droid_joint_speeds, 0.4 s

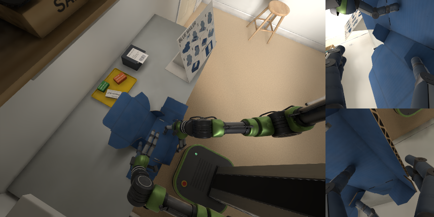R joints -30 -10 102 -20 -58 -109, 429 -2 826, 7 40 -92, -90 42 11, 96, tips 0 -57 145, 12 56 146, -12 56 146. L joints 3 0 92 31 -71 -98, 539 66 913, 24 -92 -31, 34 38 -86, 126, tips 0 73 146, 12 -74 147, -12 -74 147. Torso joints 696. Base. Camera 470 178 1617, 10 -38 -92, -89 -45 9

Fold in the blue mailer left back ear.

[0.00, 0.00, 0.00, 0.00, 0.00, 0.00, 0.16, 0.000, 0.000, 0.000, 0.000, 0.000, 0.000, 0.000, 0.000, 0.000, 0.36, 0.09, -0.04, 0.15, -0.45, -0.43, 0.00, 0.000, 0.000, 0.000, 0.000, 0.000, 0.000, 0.000, 0.000, 0.000, 0.000, 0.000, 0.000, 0.000]
